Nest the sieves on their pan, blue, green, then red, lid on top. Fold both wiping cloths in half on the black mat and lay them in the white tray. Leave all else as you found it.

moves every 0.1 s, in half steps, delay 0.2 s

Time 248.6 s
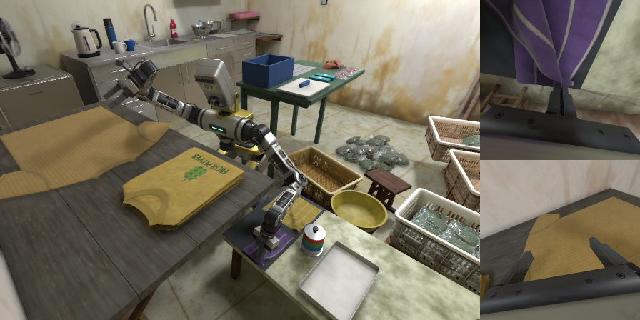C535 R360594495425546453446499584110e371610571 L516746415477596481565501424002e564698488

hold
hold
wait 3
L500500500500500500513
hold
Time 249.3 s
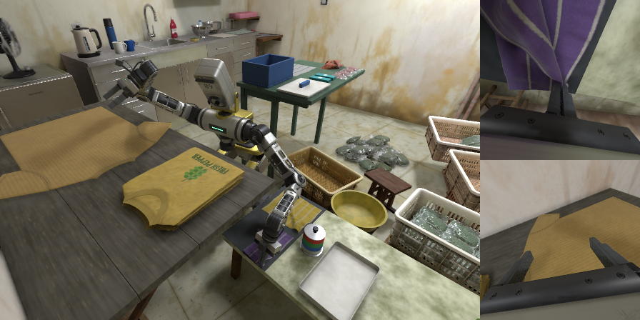C535 R360594495425546453446499584110e371610571 L517749413477596481565500424002e563699488

hold
hold
L503500496500500500517
L513502484
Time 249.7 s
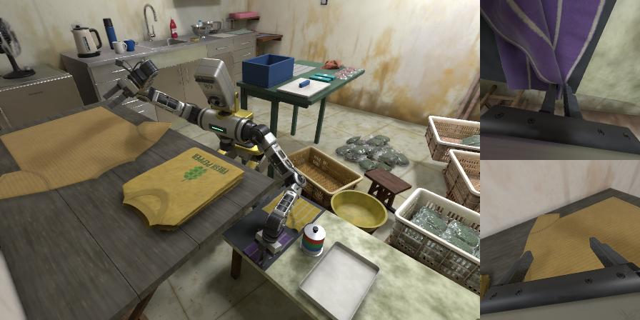C535 R360594495425546453446499584110e371610571 L517749413477596481565500424015e563699488

L526500470500500500504
L529486467
L525468474500498500505
L514452501502490498500
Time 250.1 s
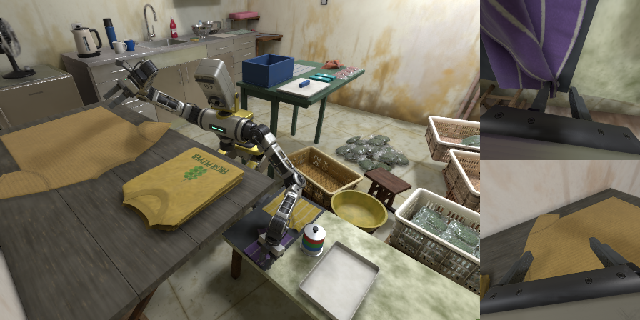C535 R360594494425546453446499584110e371610571 L521749409477596481565500424036e562698486

L502446533505482497503
L494462568509468496500
L491486594515456495503
L489500604518450493500
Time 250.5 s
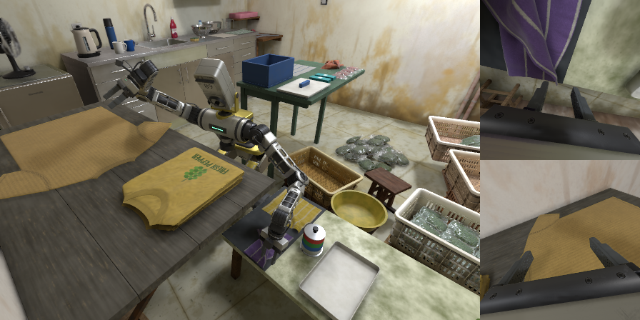C535 R360594495425546453446499584110e371610571 L523739412481596481573501431044e565694486

L489502606518450493503e510526545
L489502606518450493500
L489502606517448495503e509516538
L489504606517448495500e523490529
